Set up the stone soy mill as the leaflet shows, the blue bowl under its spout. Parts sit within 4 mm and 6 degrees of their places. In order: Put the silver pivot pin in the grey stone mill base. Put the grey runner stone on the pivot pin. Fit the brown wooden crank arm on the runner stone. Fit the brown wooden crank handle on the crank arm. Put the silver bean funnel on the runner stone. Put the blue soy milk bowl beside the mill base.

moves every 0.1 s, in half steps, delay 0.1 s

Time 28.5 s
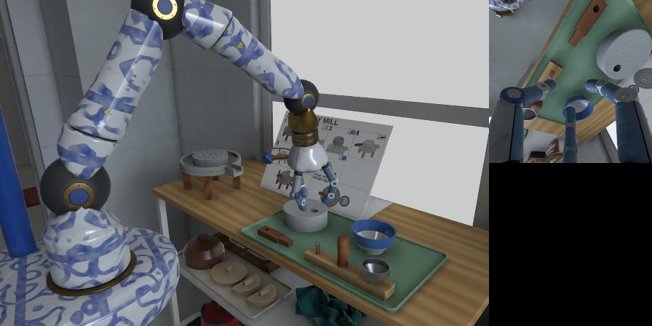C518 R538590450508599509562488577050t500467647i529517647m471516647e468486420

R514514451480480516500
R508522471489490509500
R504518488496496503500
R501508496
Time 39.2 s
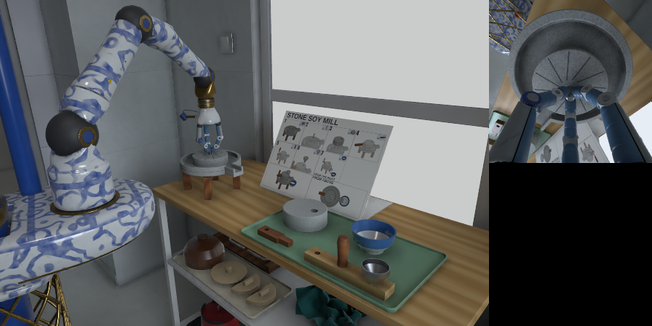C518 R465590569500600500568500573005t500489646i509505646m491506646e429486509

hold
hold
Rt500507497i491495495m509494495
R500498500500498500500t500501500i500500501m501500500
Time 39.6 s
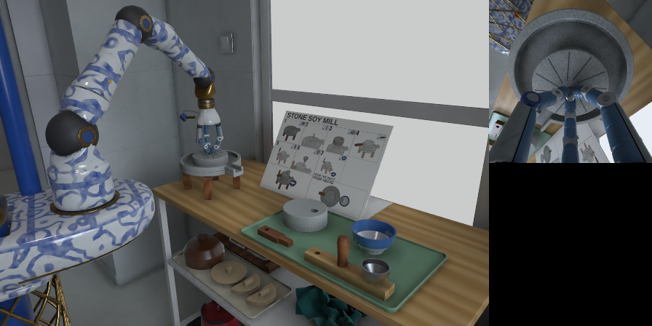C518 R465590569500600500568500573006t500489646i510505646m490505646e429486509

Rt500499500i501500500m499501500
R500500500500502500500t500498500i501501500m499501500
Rt500498499i501501499m499501499
R500496500t500497499i502501499m498501499
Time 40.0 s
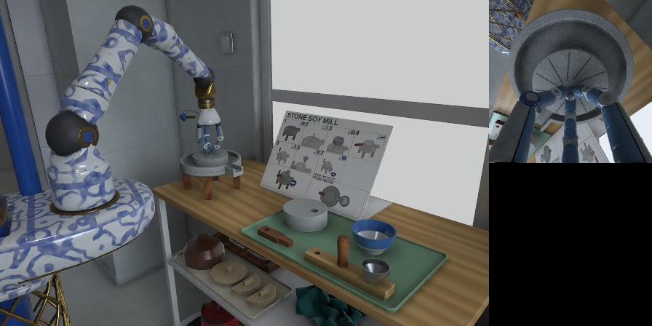C518 R465590569500600500568500573010t500486646i511506647m488507647e429486509

R500480500t500492500i508505500m492504500
R502462496t500487500i512507500m488507500
R514452484t500483500i516509500m485509500
R532450468500502500500t500482500i516510500m484510500
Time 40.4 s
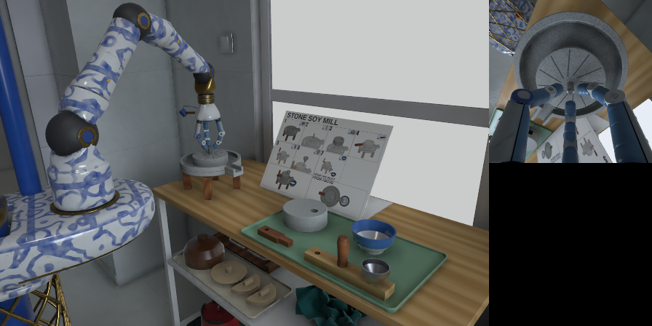C518 R468582567500600501568500573040t500471646i524514646m476514646e428483506

R553462446t500481500i517510500m483510500
R570480428498502500500t500482500i517510500m483510500
R577494421498502500500t500482500i517510500m483509500
R579502421500502500500t500482500i517510500m483509500
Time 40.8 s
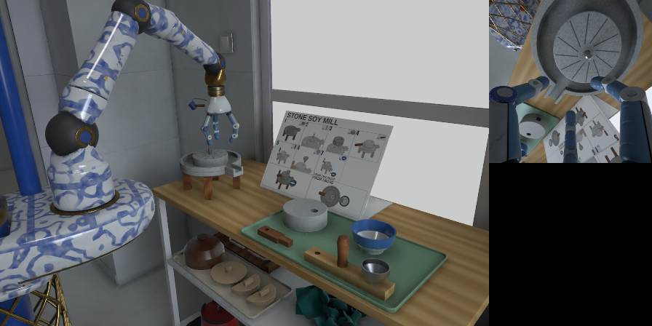C518 R483578552500600500570500572086t500448646i544525647m456525647e432480498

R577508419500504500500t500482500i517509500m483509500
R577514419t500483500i516509500m483510500
R577518419t500484501i516509500m484510500
R577520421500502500500t500484500i514509500m485509500
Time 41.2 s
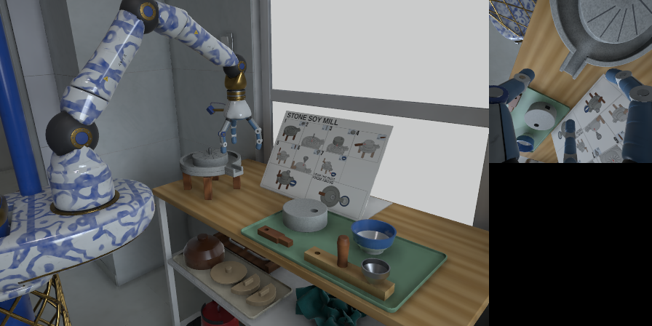C518 R497581537500600500571500571126t500429647i561535647m438536647e440481493

R577522421500504500500t500490500
R577524421t500494500m496502500e542522485
R574526423498502500500t500498500i501500500
R574530425498504500500
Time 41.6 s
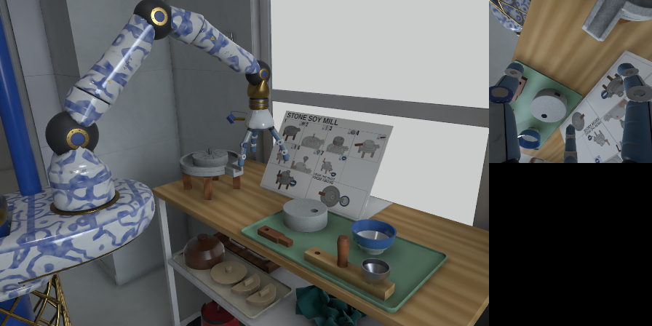C518 R514586521499600500572500569142t500418647i571541647m429541647e450485489

R574534423
R572538425500502498500
R572542425500502498500
R570548428500504498500
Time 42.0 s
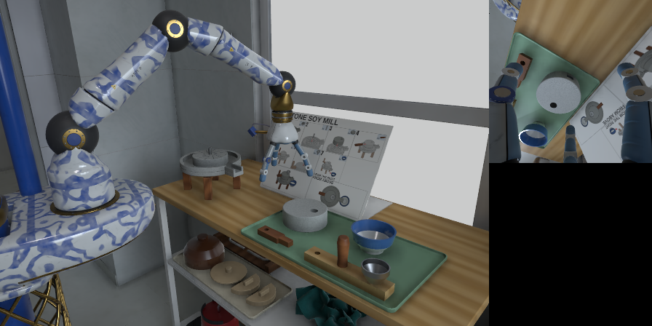C518 R530594505499600500573501568142t500418647i571541647m429541647e461494483

R560556439
R547562451500502498500
R526556471
R509544491
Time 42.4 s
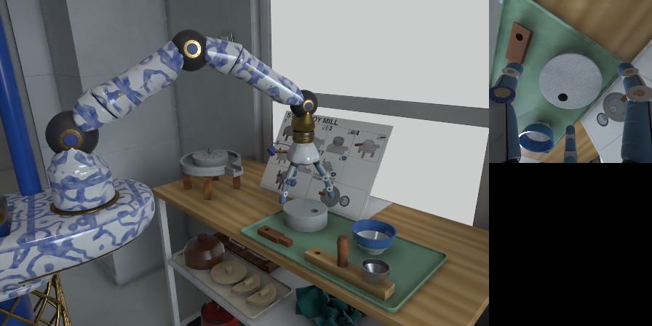C518 R540606494499600500575500567142t500418647i571541647m429541647e470505479

R502522500
R500508502
hold
hold
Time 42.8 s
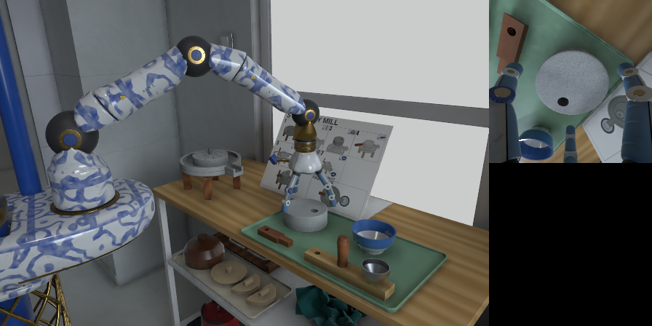C518 R540609494500600500575500567142t500418647i571541647m429541647e471506479

hold
hold
R502518500t500505500i496498500m504498500
R504538502
R504548502
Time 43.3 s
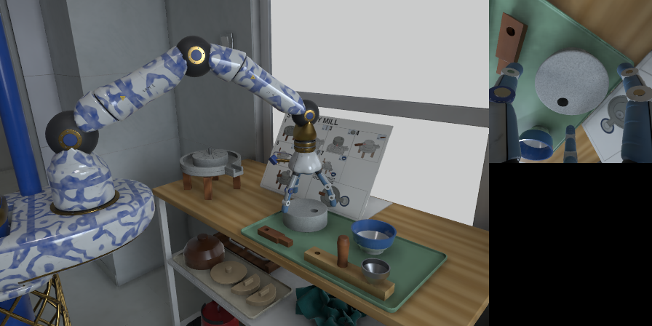C518 R541613495500600500575500567140t500422647i568539647m432539647e472509480

R502542500t500503499i497498499m503498499
R498524500t500503500i497498500m503498500
R498508500t500504500i497498500m503498500
Rt500504500i496498500m504498500
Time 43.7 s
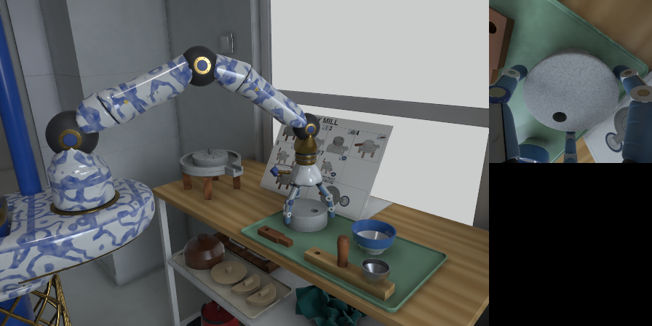C518 R541619495500600500575500567133t500425647i564537647m436537647e474512480

hold
Rt500503500i497498500m504498500
Rt500503500i501501500m499501500
Rt500501500i499500500m501500500
Rt500513502i480489502m520488502
Rt500529502i460477499m540477499
Rt500541498i446469491m554469491
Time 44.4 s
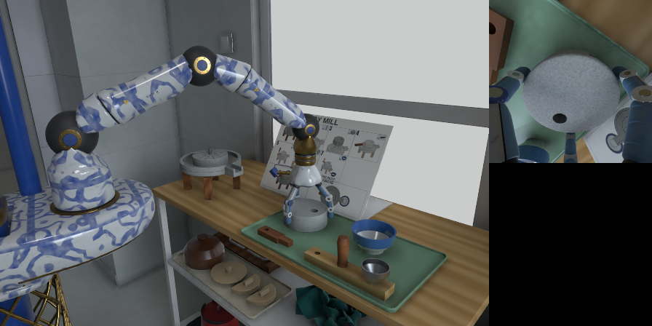C518 R541619495500600500575500567123t500431647i561535647m439535647e474512480

R500496500t500541498
R500482500
R498464504500500500500
R484438518m553470491
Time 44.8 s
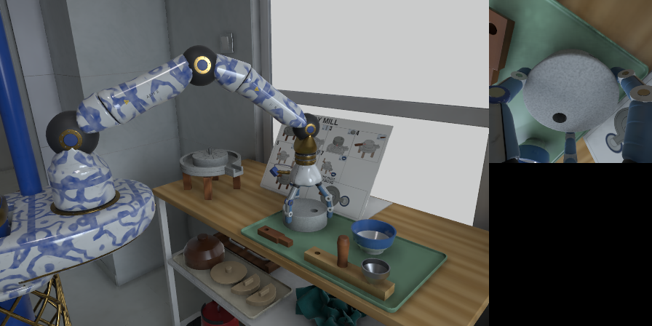C518 R541617495499600500575500566122t500431647i560534647m439535647e473511480

R468420532
R452408548
R442412559
R435424564
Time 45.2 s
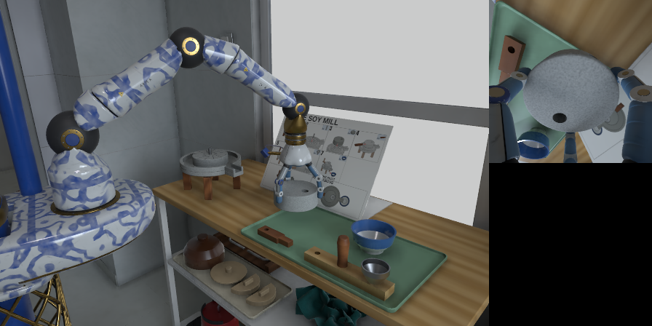C518 R532602504500600500575500566122t500431647i560535647m439535647e464498484

R431434566
R431436568
R431438568
R431442568
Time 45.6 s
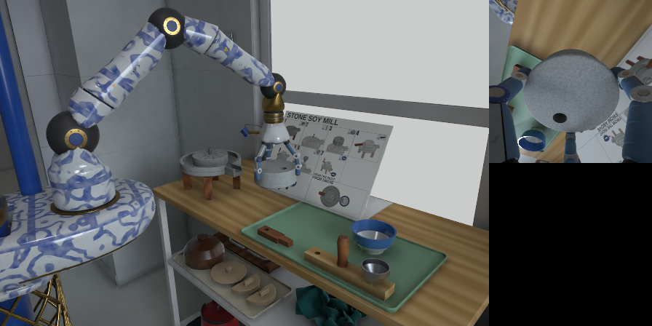C518 R517590519500600500575500566122t500431647i560535647m439535647e452487488

R431444570500502500500
R428446572
R426448571
R428452572
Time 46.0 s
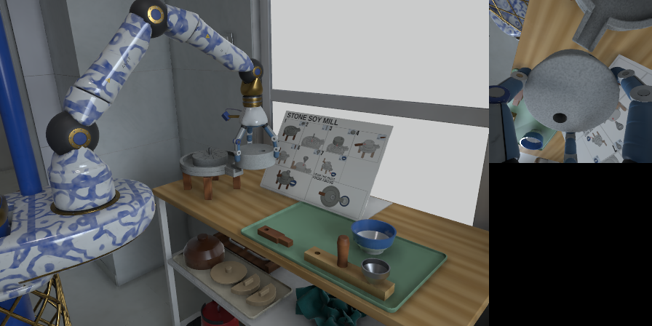C518 R502581533500600500575500566122t500431647i560535647m439535647e441481492

R428454573
R426456571
R426456573
R426462571
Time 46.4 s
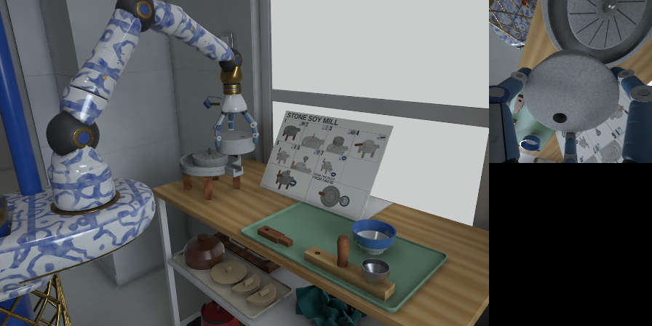C518 R486574549500600500575500566122t500431647i560534647m439535647e433479496

R426468573
R426476573
R431484568e470508530
R447502552e478510529
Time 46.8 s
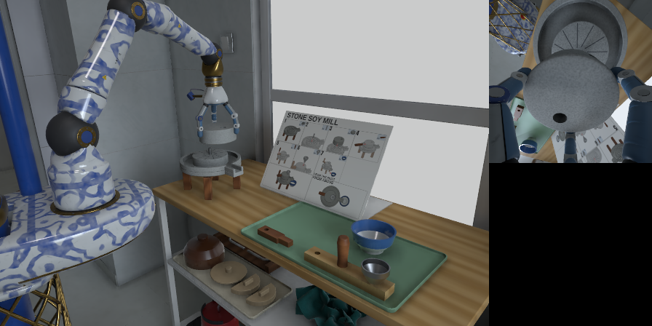C518 R470570564500600499575500566122t500431647i560534647m439535647e427479501

R463516534
R484520514
R496516503
R498506498
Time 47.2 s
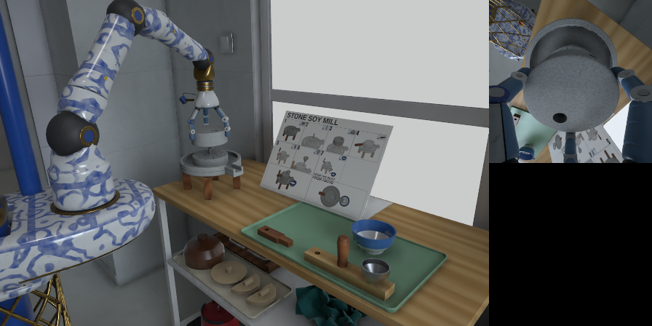C518 R466576569500600499575501566122t500431647i560534647m439535647e426482505

hold
hold
Rm553468491
hold
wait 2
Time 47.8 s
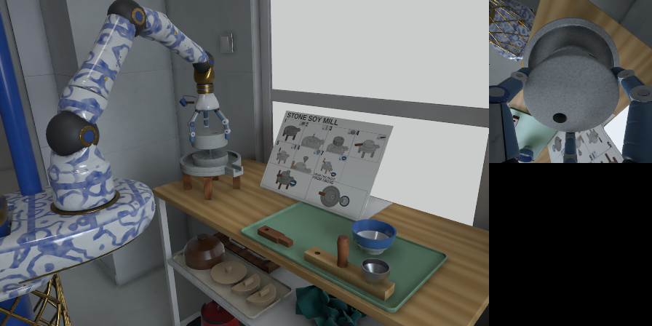C518 R465577569500600500575500566122t500431647i560535647m439535647e426482505

R498486498
hold
hold
hold
R498498498502498498500
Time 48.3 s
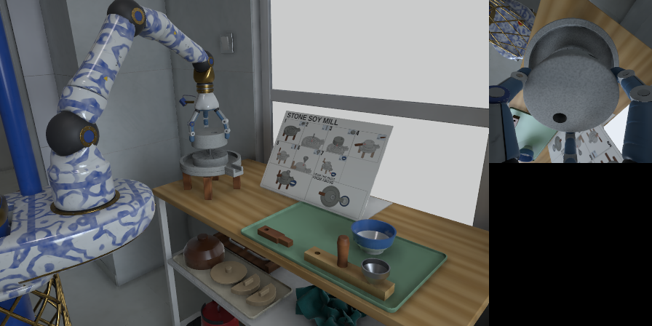C518 R465577569500600500575500566122t500431647i560535647m439535647e426481505

R498506498502496498500
R498512498
R498514498
R498516500
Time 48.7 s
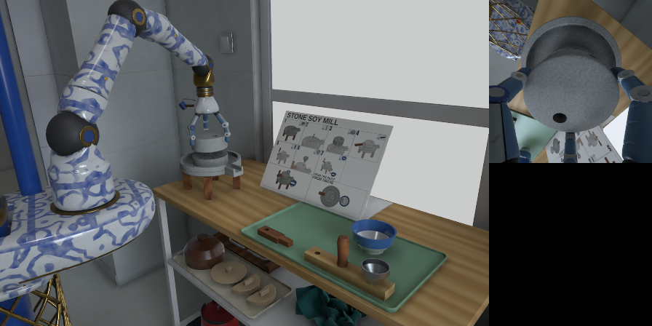C518 R465581569500600501574499567122t500431647i560535647m439535647e426482506

R498516500
R500512498
R500506498
hold
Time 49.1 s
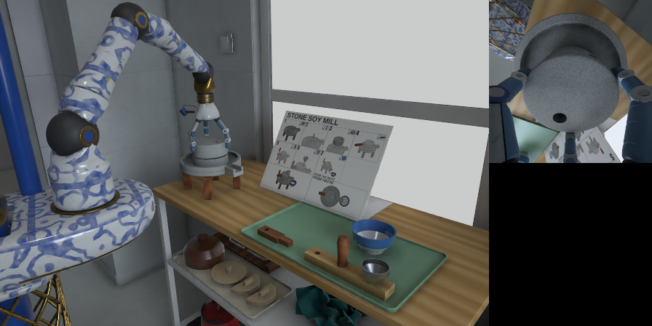C518 R465586569500600501574499567122t500431647i560535647m439535647e427484508

hold
R498492498500500498500
hold
R498500498t500529500i459477497m541475497
Rt500510501i486492502m514492502
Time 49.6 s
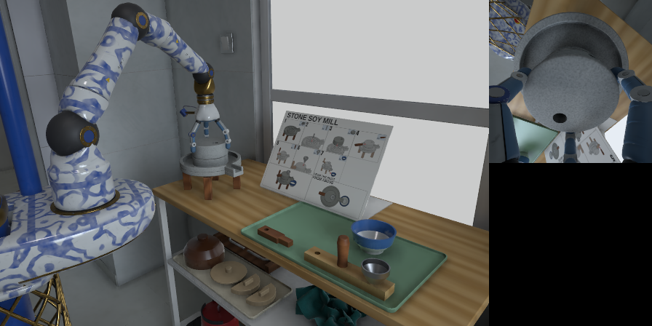C518 R465586569500600500574500567122t500432647i560535647m439535647e427484508

R498496498t500499500i501500500m499500500
R498494498t500499500i501500500m499501500
R498490500t500498500i501500500m499501500
R498478500t500498500i501501500m499501500
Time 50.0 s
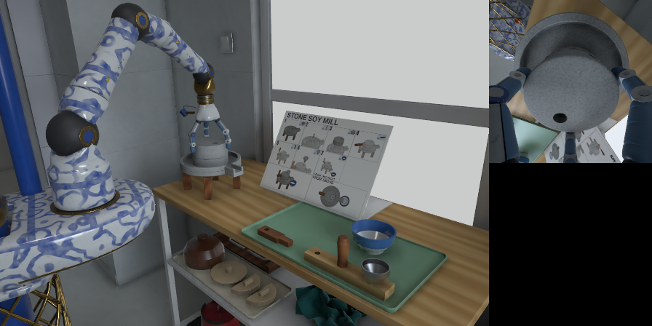C518 R465586569500600500574499567127t500430647i563536647m437536646e427484508

R500466500t500493500i504503500m496502500
R500460498t500489500i508505500m492505500
R500466498m493504500
R500480500m497502500
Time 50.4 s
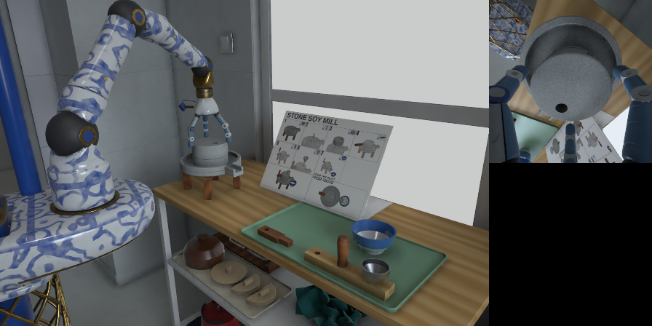C518 R465578569501600501574499567142t500419647i570541647m429541646e425481505

R500492500
hold
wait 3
R500500502
hold
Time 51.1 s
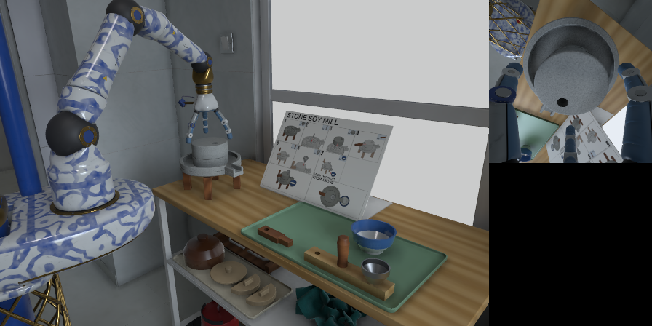C518 R465577569501600501574499567142t500418647i571541647m429541647e425481505

R500502500
hold
hold
R507480495t500503500i498498500m503499500
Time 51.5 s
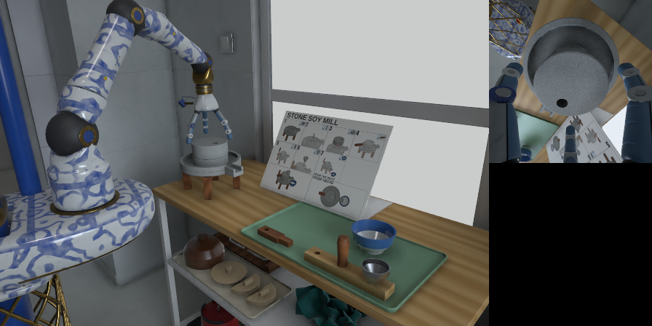C518 R465577569501600501574499567142t500418647i571541647m429541647e425481505

R516464486t500509500i493496500m508496500
R541468465t500512500i490494500m510494500
R564484444t500510500i490495500m510494500
R574500427t500508500i490495500m510494500
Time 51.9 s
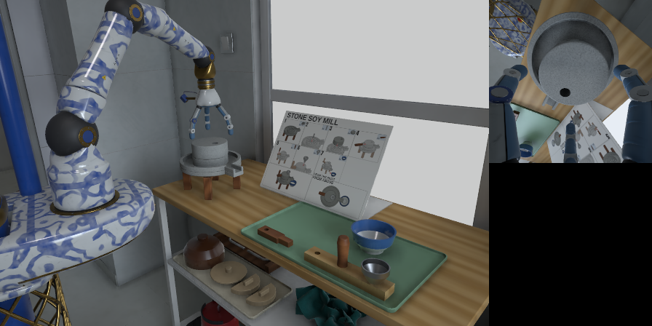C518 R471572564501600501574499567128t500428647i563536647m438536647e428479501

R571512420t500506500i490495500m510494500
R567520418t500505500i491494500m510494500
R565526416t500505499i491494500m510494500
R561530413t500507499i491494500m510494500
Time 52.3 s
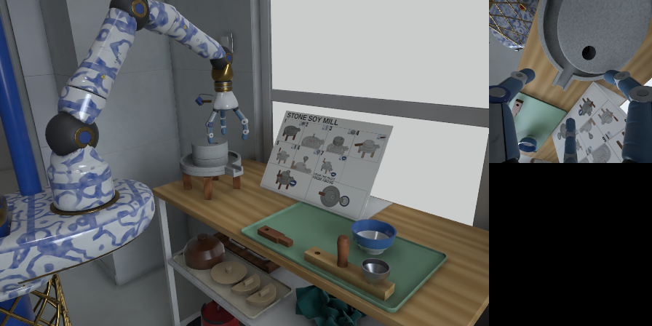C518 R487575547501600501574499567105t500436647i551530647m450529647e434478494

R556532412500502502500t500508500i490494500m510494500
R552534410t500509500i490494500m510494500
R550538410t500509500i491495500m504498500
R546540407t500509500i496498500m504498500
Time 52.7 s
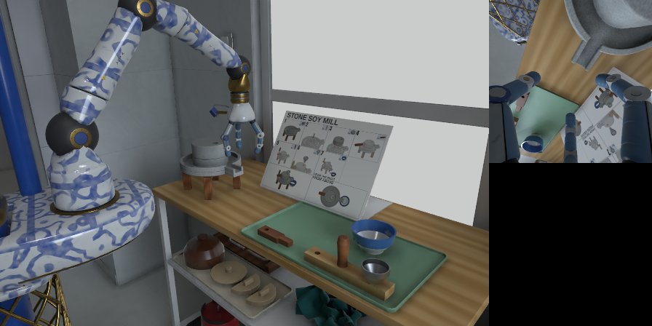C518 R499582528500600501575499567081t500446647i540523647m461522647e441479489

R542542407t500508500i497498500m503498500
R538544406t500502500m501499500
R534546408t500503500i493496499m507496499
R530550407t500502500i499500500m501500500
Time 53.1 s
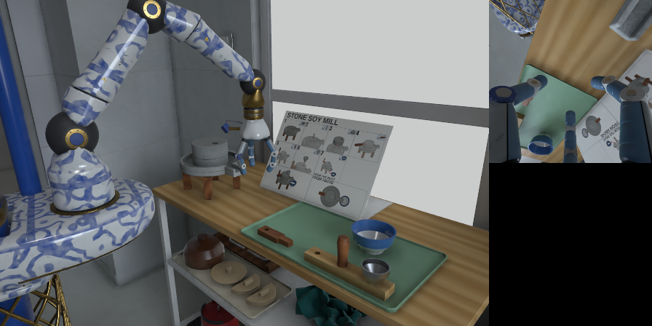C518 R508592508500600501575499567071t500453647i536521647m463521647e448481482

R526552407t500505500
R522556408t500502500i500500499m501500500
R517560411t500503500i501501500m499500500
R512564425t500502500i501500500m499500500
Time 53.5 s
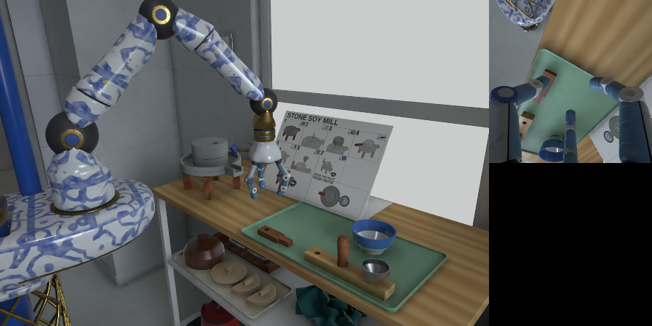C518 R514605486500600501575500567065t500457647i534520646m466520647e457486475

R508564440
R502554466
R500542488
R498522500
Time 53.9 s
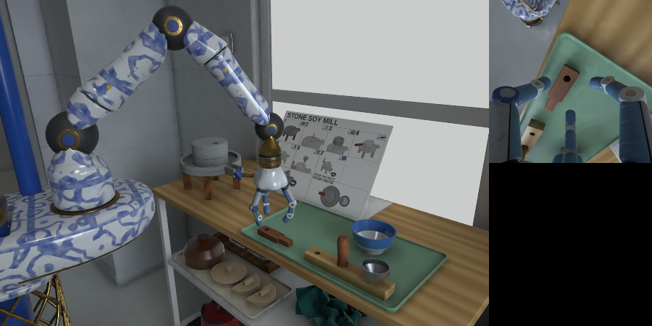C518 R515616478500600501575499566065t500459647i535520647m465520647e463492472

R500508500
hold
hold
R502510496t500503500i497499500m503499500
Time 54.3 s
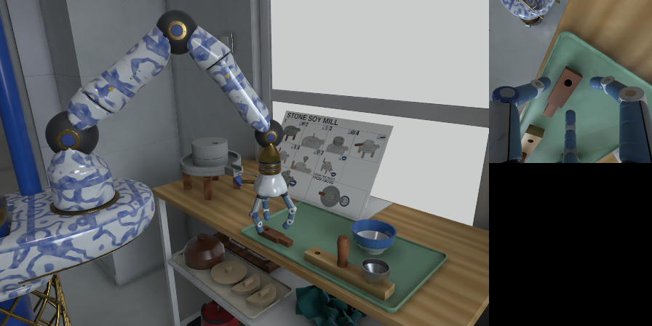C518 R515618478500600500575499566065t500459647i535520647m465520647e464493472

R505522493498500502500t500505500i495498500m505498500
R505528495t500505500
R500526498t500506500i496497500m504497500
R498516500t500506500i496497500m504497500
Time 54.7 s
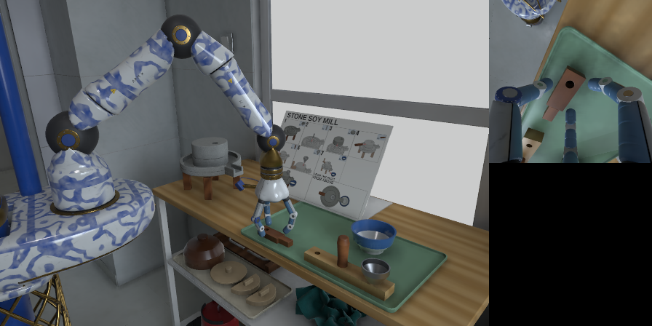C518 R516623477500600499575501566056t500463647i531518647m469519647e466496472

Rt500506500i496497500m504497500
R500500500t500506500i496498500m505497500
Rt500506500i496498500m505497500
Rt500501500i496498500m505497500
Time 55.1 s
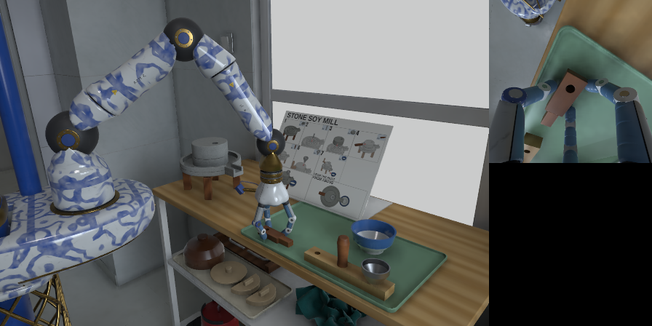C518 R516624477500600500575500566045t500470647i527516647m474516647e467497472

Ri496497500m500500499
Ri495497500m499500500
Ri495497500
Rt500501499i495496500m499500500
Rt500503499i498498499m501499499
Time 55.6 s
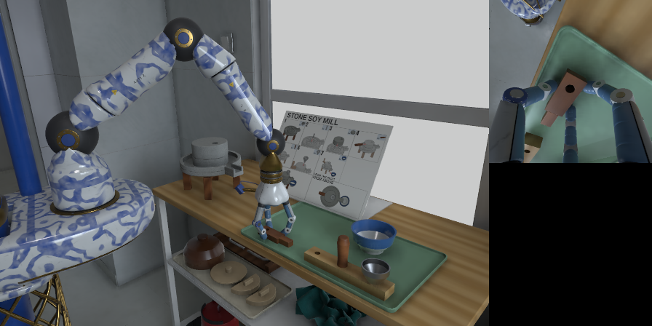C518 R516624477500600500575500566043t500469647i523515647m474516647e467497472

Rt500508497i494496497m507495497
Rt500512496i490493495m512493496
R500496500t500514495i488491494m513491495
R499478504m509492496
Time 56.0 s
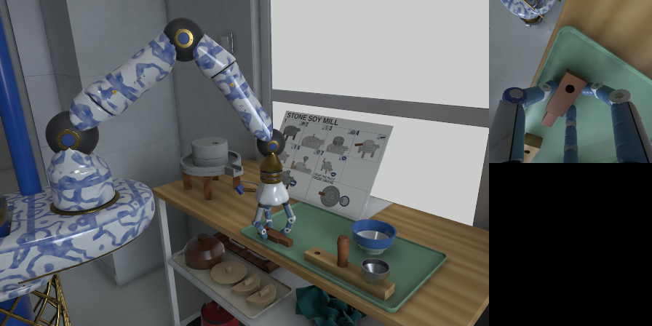C518 R516624477500600500575501566035t500470646i518514645m480514645e467497472

R499456510t500514496i495491497m504492498
R492436533498500500500t500513496i499491498m500493499
R484424559498502500500i495492497m505494498
R476422576496502499500e444458545
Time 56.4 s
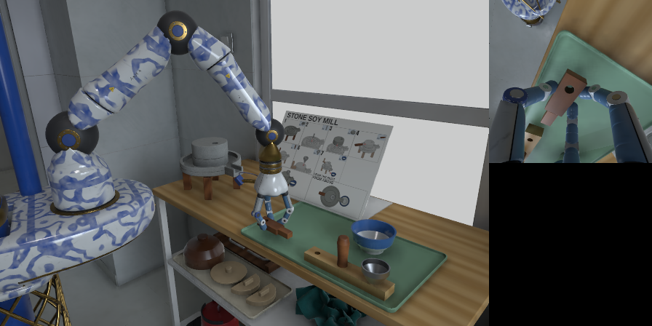C518 R515614482500600499575501566030t500470647i514513644m483513644e459489476

R473428581496502499500e444464547
R470432589
R468436591498502500500
R464440592496502499500
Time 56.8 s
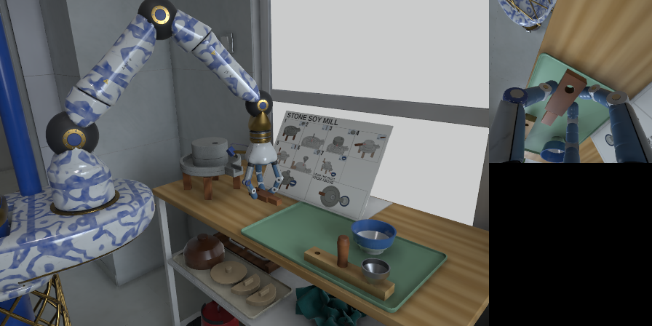C518 R508599500501600497576501565030t500470647i514513644m485513644e448482484

R462444594496502499500
R460450594498502500500
R458452595498502500500
R455454597496502499500
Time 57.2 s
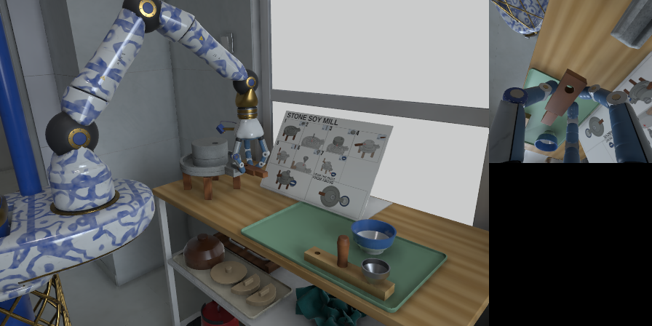C518 R500587519502600495577502564030t500470647i514513644m485513644e438479491

R453458597496502499500
R450462594498502500500
R448466594498502500500
R445470596498502500500
